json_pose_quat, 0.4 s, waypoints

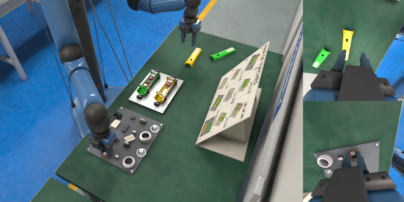R 477 -458 25, 0 0 -100, -100 -8 0, 22. L 455 223 101, 0 0 -100, -100 -9 0, 46. Base. Camera 943 -802 940, -38 54 -75, 83 56 -2
{"right": {"position": [0.477, -0.458, 0.025], "rotation": [0.001, 0.736, -0.677, 0.002], "gripper": 0.022}, "left": {"position": [0.455, 0.223, 0.101], "rotation": [0.001, 0.738, -0.675, 0.000], "gripper": 0.046}, "base": [0.000, 0.000, 0.000]}

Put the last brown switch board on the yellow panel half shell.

{"right": {"position": [0.477, -0.458, 0.027], "gripper": 0.009}, "left": {"rotation": [0.002, 0.738, -0.675, 0.000]}}
